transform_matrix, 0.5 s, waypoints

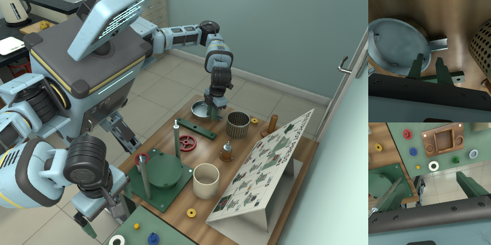R 503 -346 993, 0 0 -100, 0 -100 0, 110. L 419 287 791, -8 -14 -99, 88 -47 0, 29. Base. Camera 830 -473 1578, -43 58 -69, 82 58 -3
right matrix: 1.000 -0.001 0.000 0.503 -0.001 -1.000 0.001 -0.346 0.000 -0.001 -1.000 0.993; gripper: 0.110
left matrix: 0.460 0.885 -0.077 0.419 0.874 -0.466 -0.136 0.287 -0.157 -0.004 -0.988 0.791; gripper: 0.029
base: 0.000 0.000 0.000

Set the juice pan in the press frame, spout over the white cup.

right matrix: 1.000 0.000 0.000 0.502 0.000 -1.000 0.001 -0.346 0.000 -0.001 -1.000 0.993
left matrix: 0.453 0.888 -0.074 0.419 0.878 -0.459 -0.136 0.287 -0.155 -0.003 -0.988 0.785; gripper: 0.000
